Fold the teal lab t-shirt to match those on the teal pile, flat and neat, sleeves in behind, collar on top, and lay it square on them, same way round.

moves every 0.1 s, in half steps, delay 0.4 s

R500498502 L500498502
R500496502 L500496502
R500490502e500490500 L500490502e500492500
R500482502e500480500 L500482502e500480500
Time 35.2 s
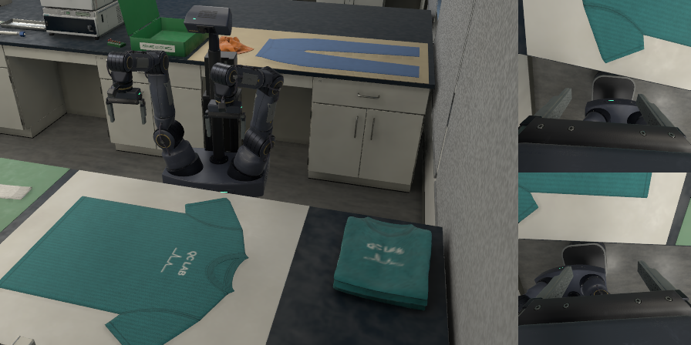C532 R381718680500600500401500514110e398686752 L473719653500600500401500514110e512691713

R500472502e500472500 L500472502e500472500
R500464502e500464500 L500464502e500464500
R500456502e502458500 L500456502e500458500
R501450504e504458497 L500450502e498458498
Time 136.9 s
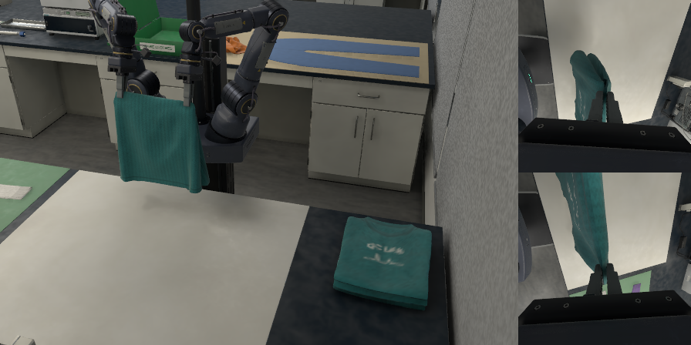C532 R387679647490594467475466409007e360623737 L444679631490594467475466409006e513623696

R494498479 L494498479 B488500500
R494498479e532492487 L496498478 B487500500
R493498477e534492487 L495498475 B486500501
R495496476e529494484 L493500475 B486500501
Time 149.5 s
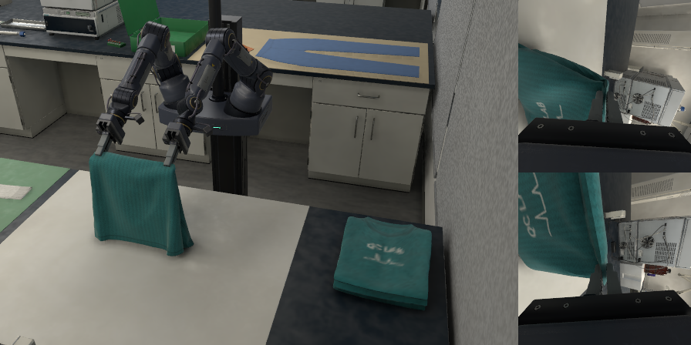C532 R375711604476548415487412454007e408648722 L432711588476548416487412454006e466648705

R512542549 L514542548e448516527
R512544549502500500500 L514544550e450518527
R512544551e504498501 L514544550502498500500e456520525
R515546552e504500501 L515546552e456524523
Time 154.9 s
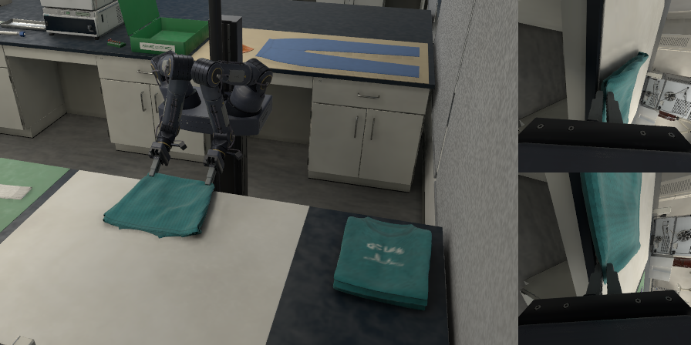C532 R397779681477550417486413452007e430677711 L453779665477550417487413452006e455675694

hold
hold
L500500500
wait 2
R502500508 L501500506
R502500512 L502500512
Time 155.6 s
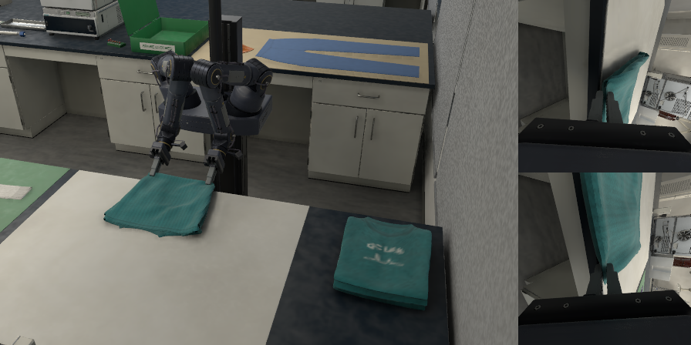C532 R397779681477550417486413452007e430677711 L453779665477550417487413452006e455675694

R503500514 L503500514
R504500511 L502500512e509508492
R504500511 L502500512e512506489
R502500512500500500525 L504498509500500500526
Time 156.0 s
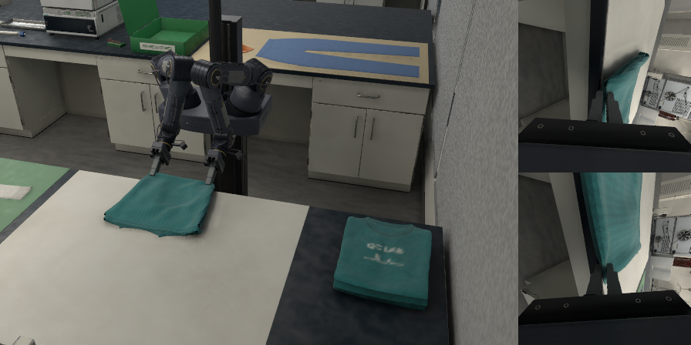C532 R397779682477550417486413452007e431677711 L454779666477550417487413452006e455676694

L504498507
hold
hold
hold
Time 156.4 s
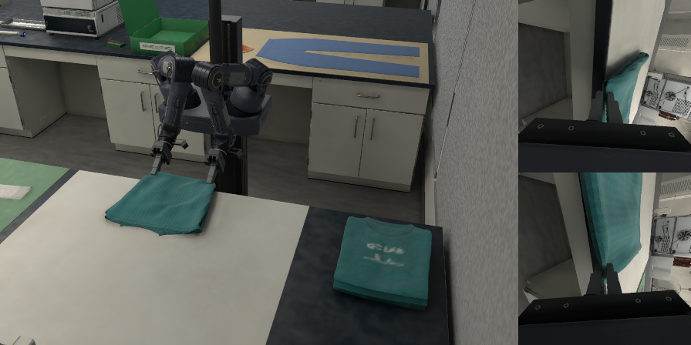C532 R398779684477550417486413452007e432678711 L454780668477550417487413452006e456677693

hold
hold
hold
R508498500500498498500 L493500504500504500500
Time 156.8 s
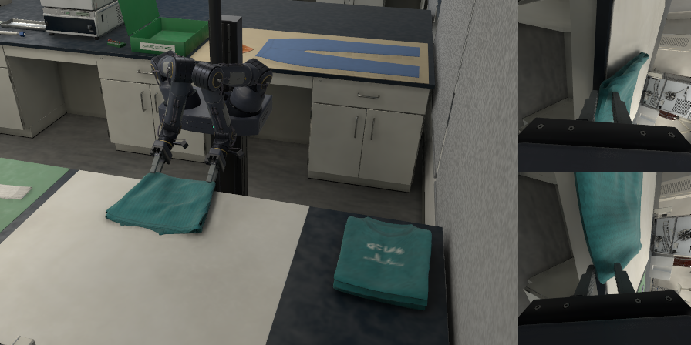C532 R398779684477550417486413452032e432678711 L455780668477550417487413452032e456677692

R514498499500494498500 L487500505500506502500
R518500496499492496500 L485498505501506504500
R522500496499492496500 L483498508501508506500
R525500495497492495500 L479500508501510506500
R527498494497490495500 L477500509501510506500
R527498494499490494500 L475498507501510506500
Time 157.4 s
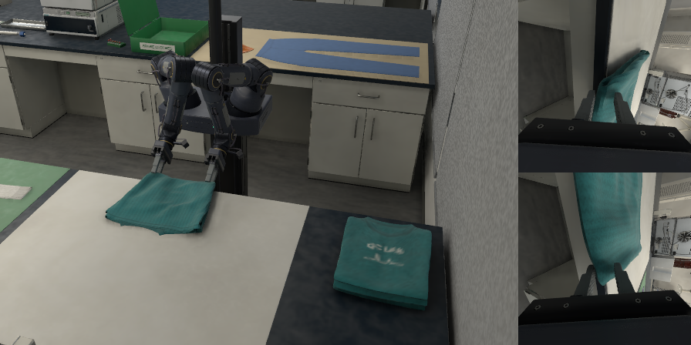C532 R400779684479550416487413452032e432678711 L453780669474550417486413452032e456677693

R527498492499490494500 L475498507501510506500
R524500495499490494500 L477500507501510506500
R520500496499492496500 L479500506501508504500
R515498495499494496500 L482498504501506504500
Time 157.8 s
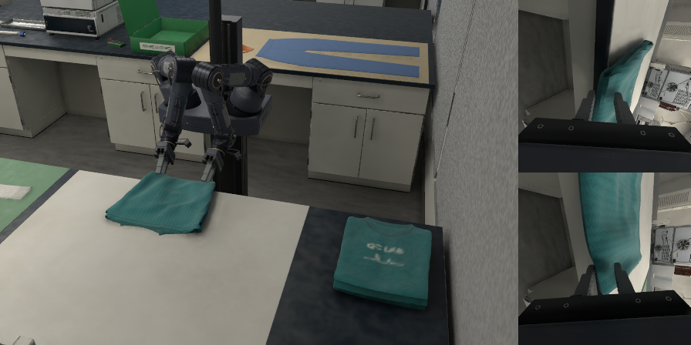C532 R405780682487549414487413452032e433678711 L448780670466550420487413452032e456678692

R513498491498494498500 L486498501500506502500e495496505
R506498489498496498500 L489498494
R503498487 L490498490500502502500
R502498487 L492496489
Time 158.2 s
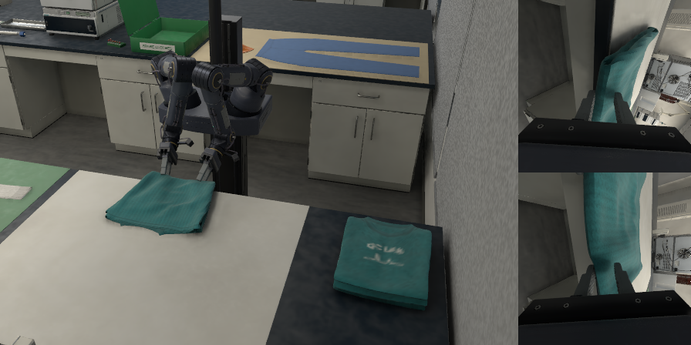C532 R410780681494549413486414452032e433678711 L443780671460549423486413452032e456678692

R500498490 L496498491
L497498495
R500498498
L500498502
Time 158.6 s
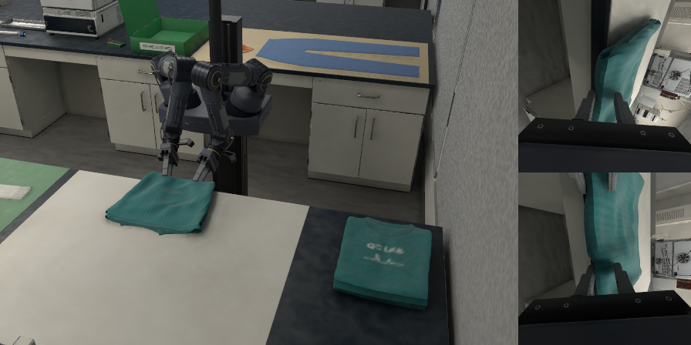C532 R411779679497549413486413452032e432678711 L441780670457549424486413452032e456677693

hold
hold
hold
R500498502500500500490 L500498502500500500490
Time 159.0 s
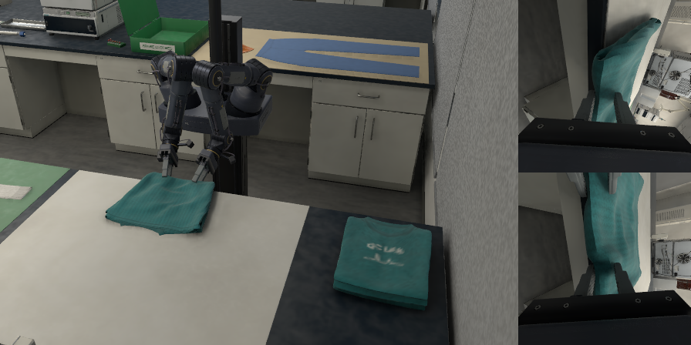C532 R411779677497549413486413452032e432677711 L440780668457549424487413452032e456676693

R500498502500500500490 L500498502500500500490
R500498502500500500490 L500500502500500500490
hold
R500500502500500500497 L500498502500500500497
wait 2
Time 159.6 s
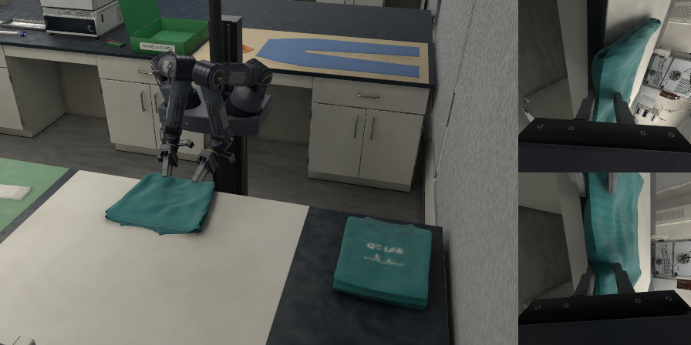C532 R411779677497549413486413452022e432677711 L440780668457549424487413452022e456676693

L498500502500500500496
hold
L500498500500500500503
R500498502500500500491 L500498500500500500492
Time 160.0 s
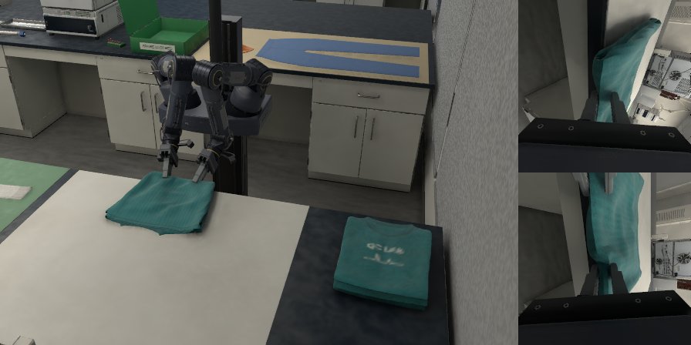C532 R411779677497549413486413452019e432677711 L441779669457549424487414452019e456676693

R500498502500500500491 L500498502498500500492
R500498502500500500491 L500500502498500500492
L500500502500500500495
R500498502500500500494
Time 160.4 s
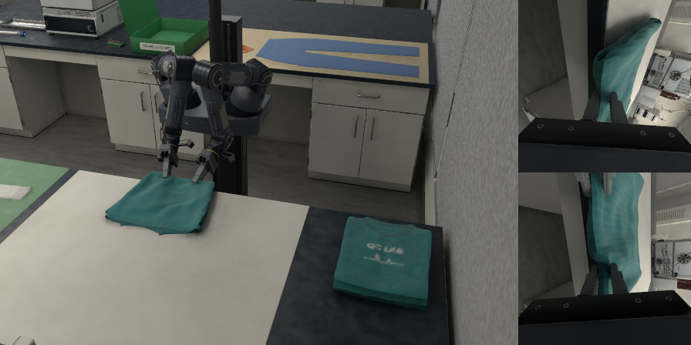C532 R411779677497549413486413452019e432677711 L440779668457549424487414451017e456676693

R500498502500500500495
hold
hold
L500500502500500500490
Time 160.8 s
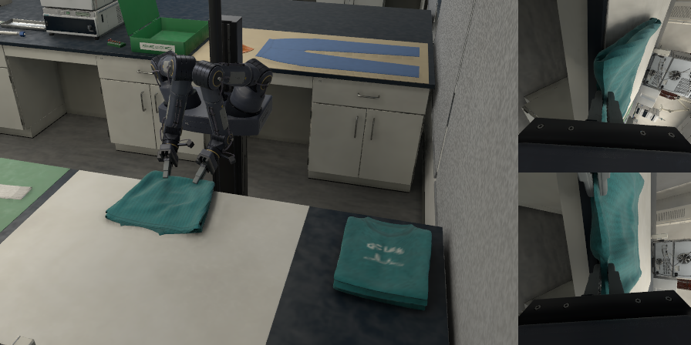C532 R411779677497549413486413452007e432677711 L440779668457549424487413452006e456676693

hold
hold
hold
hold
hold
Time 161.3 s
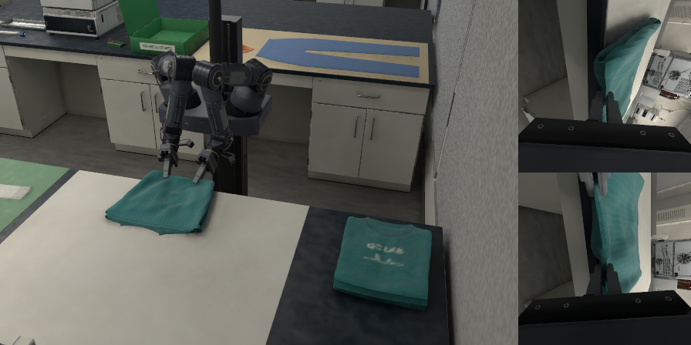C532 R411779677497549413486413452007e432677711 L440780668457549424487413452005e456676693

hold
hold
R498500502
hold
hold
R500500500
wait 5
R500490498 L500490500
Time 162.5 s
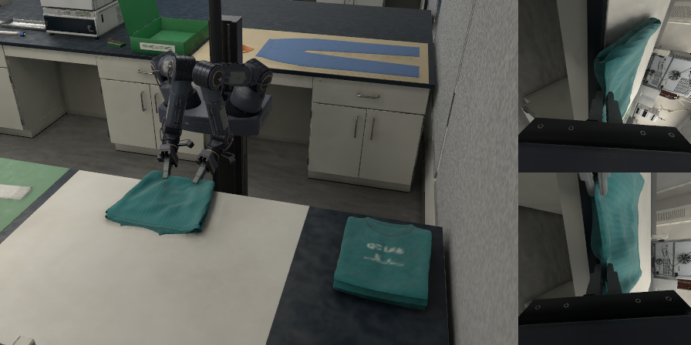C532 R411780677497549413486413452007e432677711 L440780668457549424487413452005e456676693

R497480496 L499480496502500500500
R497476495 L499476494
R496476493502500500500 L498474492
R498474490 L498474490502500500500
R498472492502500500500 L498472490e509464513
R498472490 L498472488
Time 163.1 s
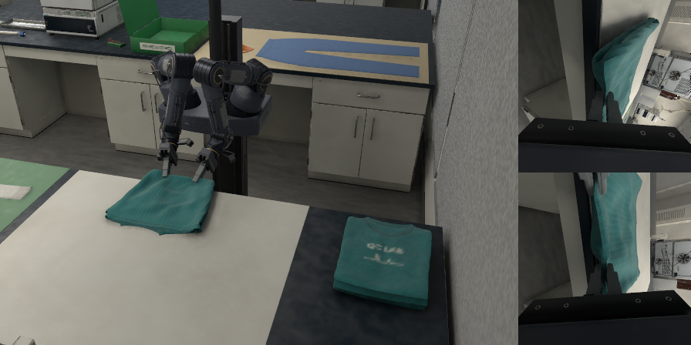C532 R410777676497549413486413452007e431673712 L440777667457550424487414451005e458672694

R495472487502500500500 L496472489502500498500
R495470485 L495470485
R494468483502500498500 L494468483502500500500
R494468481504500497500 L494468481502500500500
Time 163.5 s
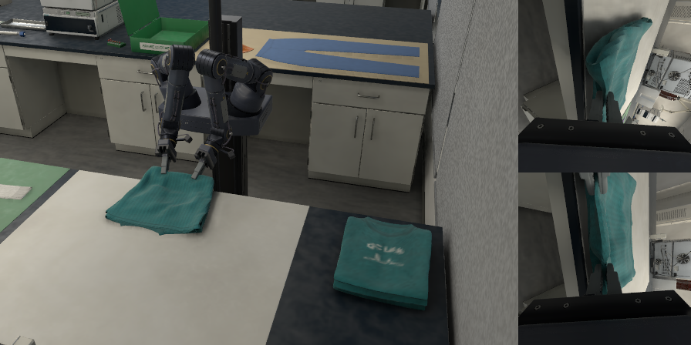C532 R410771674497551414486414450007e430666715 L440771665457550425486414450005e460665696

R493466477504500499500 L493466477504500499500
R493464475 L493462475504500499500
R492460473504500499500 L492460473504500499500
R492460471506500499500 L492460469504500499500e523460524
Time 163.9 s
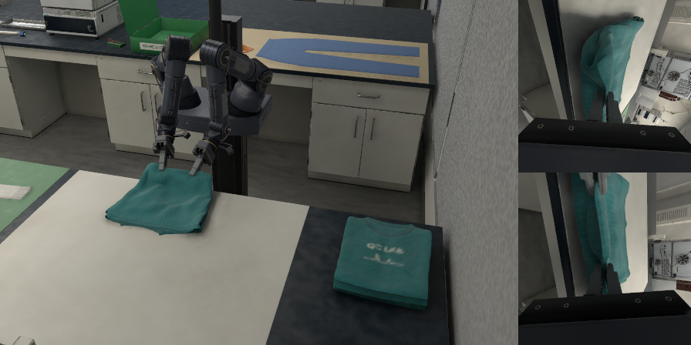C532 R409765669498552415485416449007e426657719 L438765661458552426486415449005e464656699

R489458467 L491458467504500499500
R489458466504500499500 L489456466504500499500
R490454461506500499500 L490454461506500499500
R490450459505500497500 L490452461506500499500
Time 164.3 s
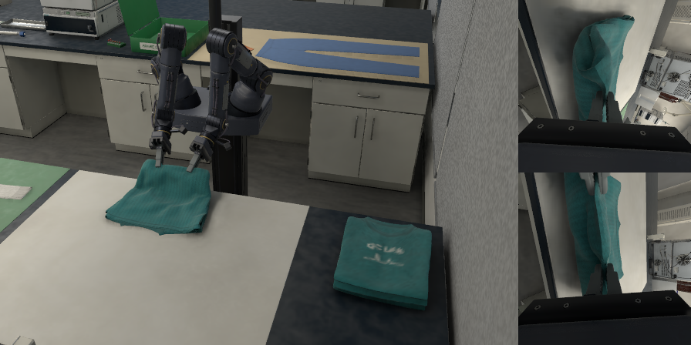C532 R407757663498555417485417446007e422648724 L437757655458555428485417446005e470647703

R488450462505500497500 L490452461505500497500
R488448462506500499500 L488450462505500497500
R490446459506500499500 L488446460506500499500
R490448459506500499500 L490446459506500499500
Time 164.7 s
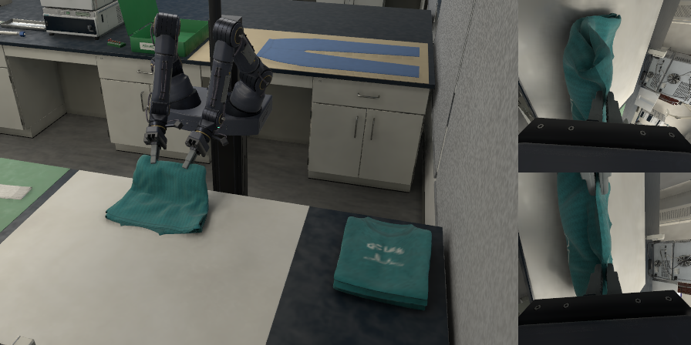C532 R405749656499558418484419443007e417642729 L435749647458558430484419443005e475641707

R490450459508500498500 L490448459508500498500
R487448458508500498500 L488448460508500498500
R487446458505500497500 L487448458506500499500
R488446460505500497500 L489448457506500499500
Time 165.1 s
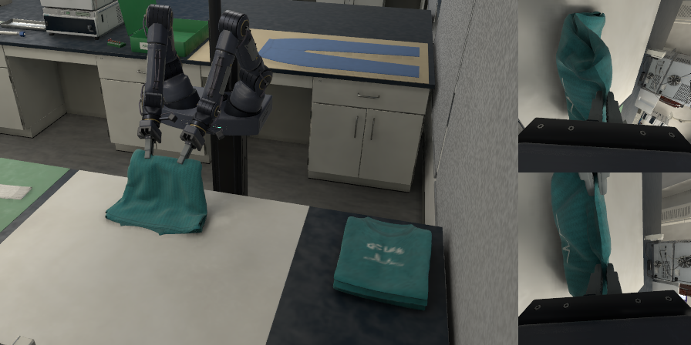C532 R402737646500562421483423439007e408635735 L432737637460562433483423439005e481635712

R490448461508500498500 L490448459508500498500
R490448461508500498500 L490448461507500496500
R490448463508500498500 L490448463507500496500
R491450467506500499500 L490450469506500499500
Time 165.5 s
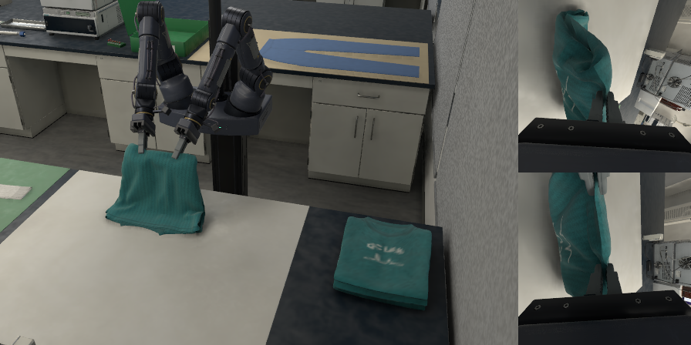C532 R399726636501566425482426435007e399633738 L429726628460566436482426435005e483634714

R492450471505500497500 L492450471506500499500
R493452475505500497500 L494452473506500499500e502508487
R493454477506500499500 L493454477506500499500
R496454478506500499500 L496454478506500499500
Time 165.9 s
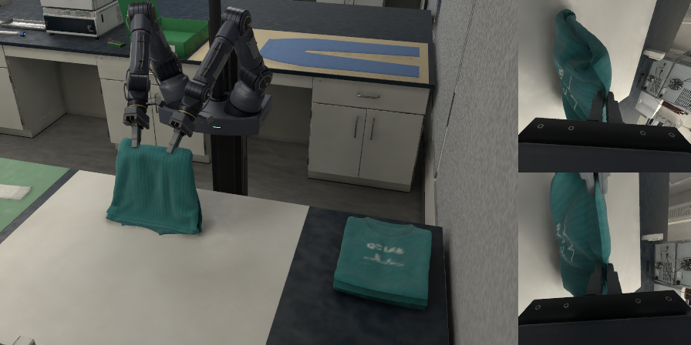C532 R397715628501570429481430431007e392634738 L427715620461570440480430431005e482634714

R496454480506500499500 L494454483506500499500
R497458484506500499500 L495458485506500499500
R497462486506500499500 L495460487506500499500
R497462486504500497500 L497460486506500499500
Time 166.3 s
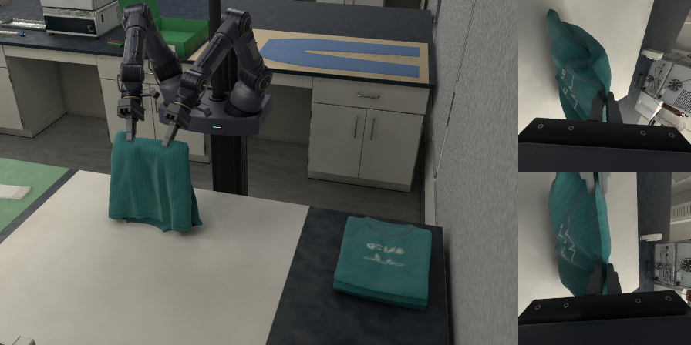C532 R395705622502573432480434428007e389636736 L425705614462573444480434428005e482635712

R496464489504500499500 L498464488504500497500
R496464491504500499500 L498466490504500497500
R498466492504500499500 L498468492504500499500
R498470492504500499500 L498470492504500499500
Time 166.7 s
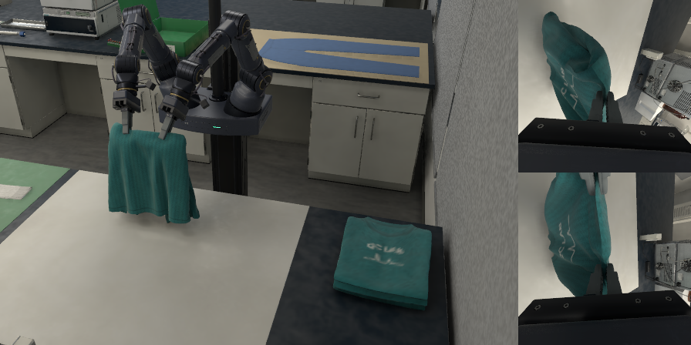C532 R395697619504576435479437425007e389638734 L424697610463576447479437425005e481637710

R498472492504500499500 L498470492504500499500
R499474494 L499472494504500499500
R499474496502500500500 L497474496
R499474496504500499500 L497476496502500500500
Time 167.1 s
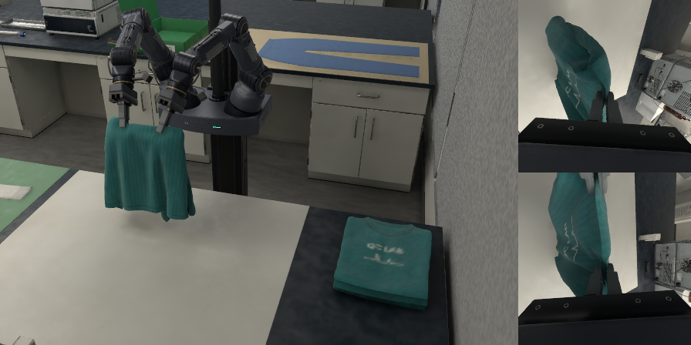C532 R394690616504578438479440423007e389640732 L424690608464578449478440423005e479639708

R499476496 L499478496504500499500
L502486498
R500494502
L501496504
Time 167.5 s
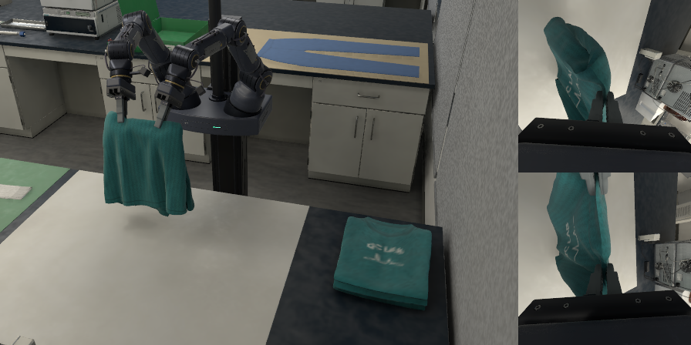C532 R393685615505580440478442422007e390642729 L423685606464579451478442422005e478641706

hold
hold
hold
L503498504
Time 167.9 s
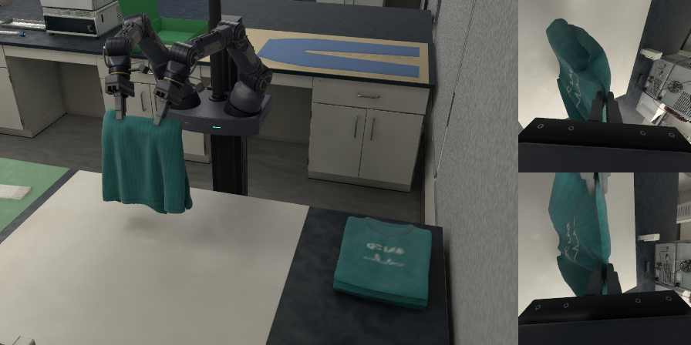C532 R393683614505580440478442421007e390643728 L423683606464580452478443421005e477642705

hold
hold
L501498504
hold
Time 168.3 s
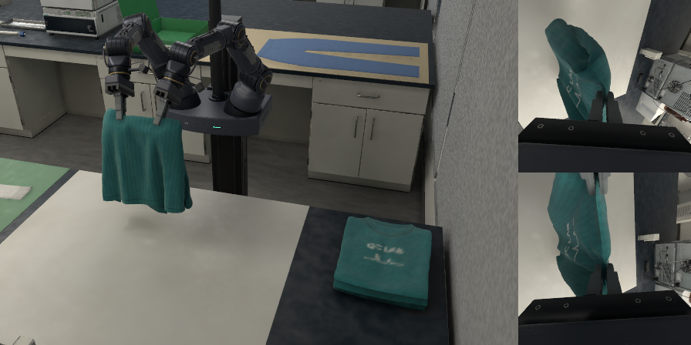C532 R393683614505580440478442421007e390643728 L423683606465580452478443421005e477642705

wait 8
R499498494498500500500 L499498494496500501500
R494500483492500502500 L496500482492500502500
R490502471488500502500 L496502470488500502500
R487502466486500503500 L493504465486500503500
R485504458483500506500 L491506457483500506500
R484508452481500506500 L490506449479500506500
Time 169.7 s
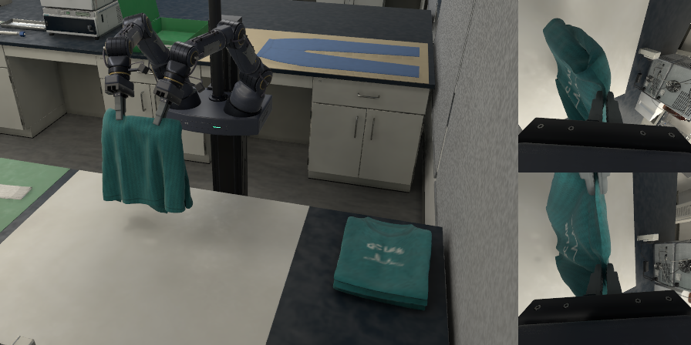C532 R393684612504578438478440423007e390644727 L423683604464579450478440423005e477643704

R483508446477500507500 L489508445477500507500
R482510440475500507500 L484510442477500507500
R482512442476500505500 L484512442477500507500
R485512446478500504500 L484512444477500507500
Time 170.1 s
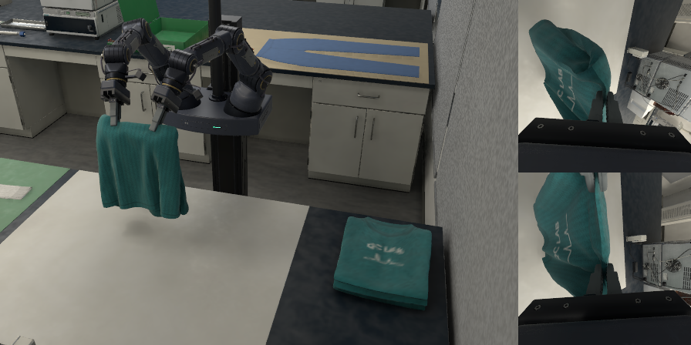C532 R389685603502571429481431430007e390648723 L420685594461571441480431430005e476647701

R487510456481502506500 L490510453478500504500
R490510461483500506500 L492510463482500504500
R492508469484500503500 L494508471486498503500
R494506479488500502500 L494506479491498504500
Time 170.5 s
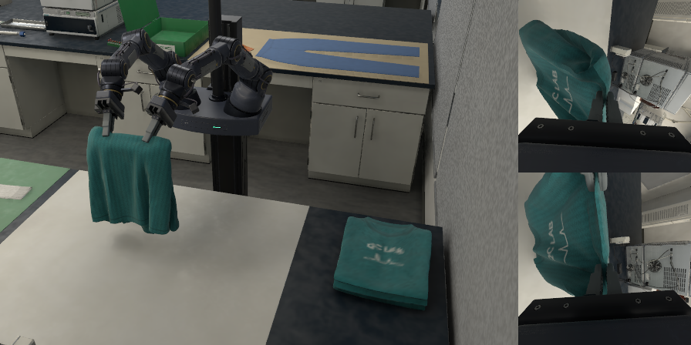C532 R386688591500560420484421441007e390655718 L417688583459560432483421441005e474654696

R496502491 L498502490493500504500
hold
hold
hold
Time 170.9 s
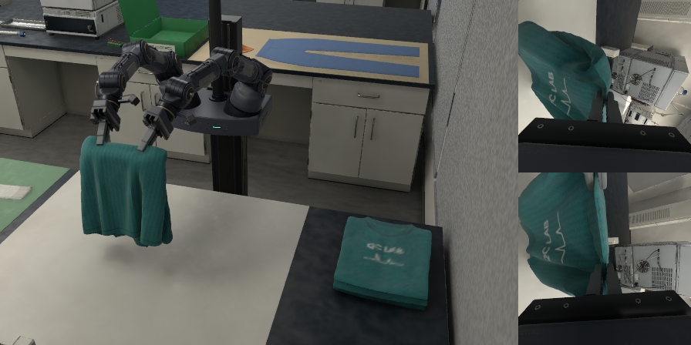C532 R383690582498550413486414451007e390665712 L415690574457551425486414450005e471664690

hold
hold
R501498506
L501498504
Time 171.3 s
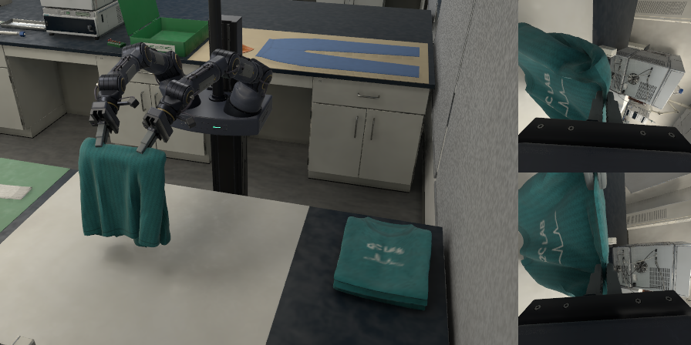C532 R383690582497549413487414452007e390665712 L415690573457549424487413452005e472664690

hold
hold
hold
hold
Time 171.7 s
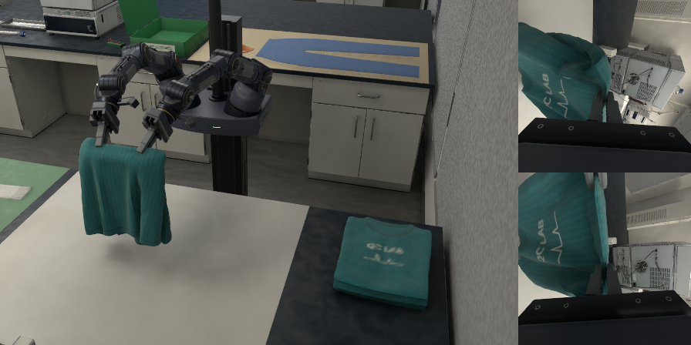C532 R383690582497549413487414451007e390665712 L415690573457549424487413452005e472664690

hold
hold
hold
hold
hold
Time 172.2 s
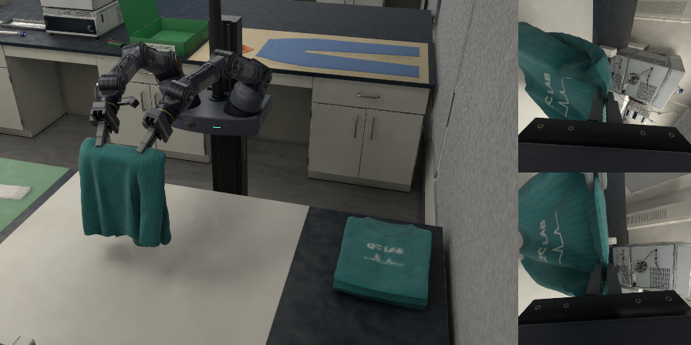C532 R383690582497549413487414451007e390665712 L415690573457549424487413452005e472664690

R504504509 L504506507
R505512515498500500500 L505514513
R506516519 L504516518498500500500
R504518520496500501500 L504516520
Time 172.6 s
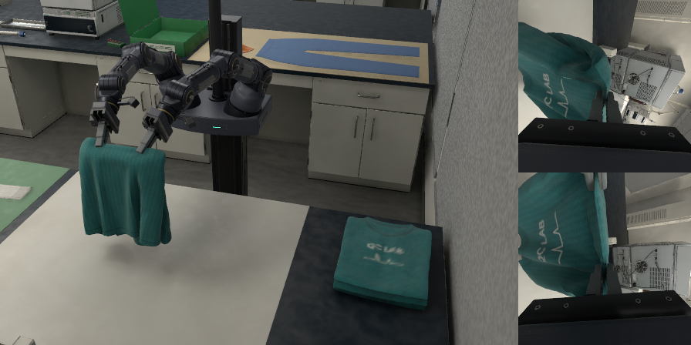C532 R383690582497549413487414451007e390665712 L415690573457549424487413452005e472664690

R504518520 L506518519498500500500
R504520522 L506520521
R504520522 L506520521498500500500
R505522524 L507522523
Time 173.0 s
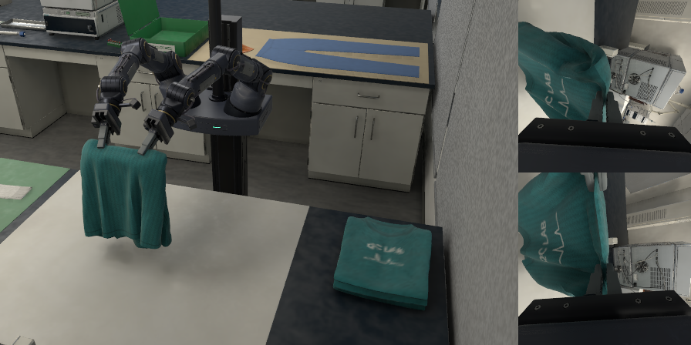C532 R384693584497548413487413452007e389660715 L415694575457549424487413452005e473659692

R507524525 L507522523
R508524527 L508524527
R508524527 L508524529
R508528529 L508528529
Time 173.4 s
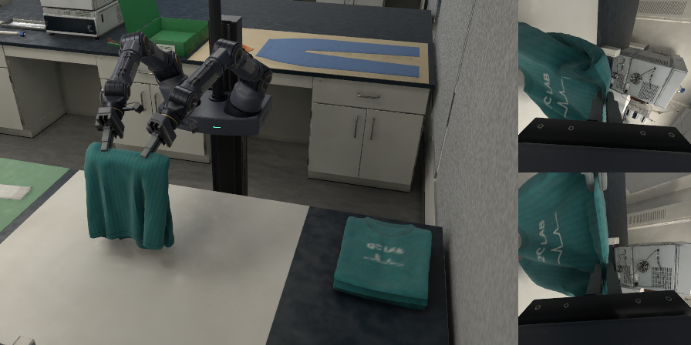C532 R385698588497548412487413453007e389655718 L416698579456548424487413453005e475655695

R509530533 L510530531
R509532535 L511532534
R510532537 L510532537
R510534539 L510534539
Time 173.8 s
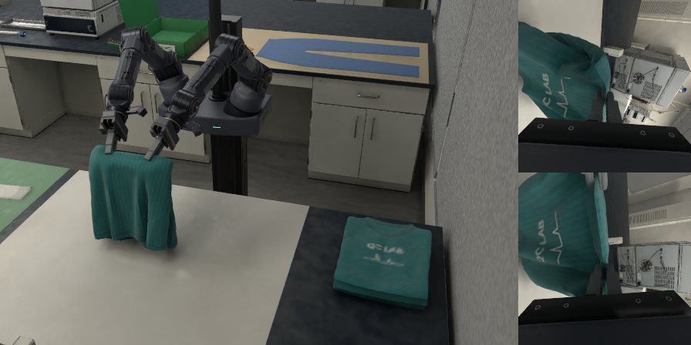C532 R387704593497548412487413453007e390651720 L418704585456548424487413453005e477651697

R510538541 L510538539
R510538541 L512538540
R511538543502502500500 L513540544502500498500
R514542546 L514542548
